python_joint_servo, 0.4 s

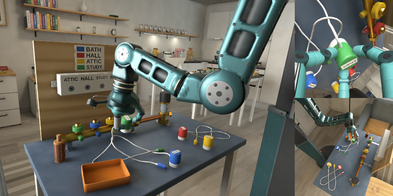R joints 46 6 104 7 -102 77, 302 -317 139, -18 -56 -81, -50 -65 57, 31, tips 0 -21 149, 22 13 151, -22 13 151. Torso joints 813. Base. Camera 388 324 395, -23 -94 -25, -97 22 6
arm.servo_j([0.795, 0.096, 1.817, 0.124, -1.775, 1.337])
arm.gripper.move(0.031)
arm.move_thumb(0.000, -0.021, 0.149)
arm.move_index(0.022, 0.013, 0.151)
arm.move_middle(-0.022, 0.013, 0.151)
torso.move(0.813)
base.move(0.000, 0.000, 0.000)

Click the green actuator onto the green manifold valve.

arm.servo_j([0.706, -0.038, 2.215, 0.136, -1.897, 1.325])
arm.gripper.move(0.016)
arm.move_thumb(0.000, 0.009, 0.130)
arm.move_index(-0.023, -0.010, 0.111)
arm.move_middle(0.022, -0.010, 0.112)
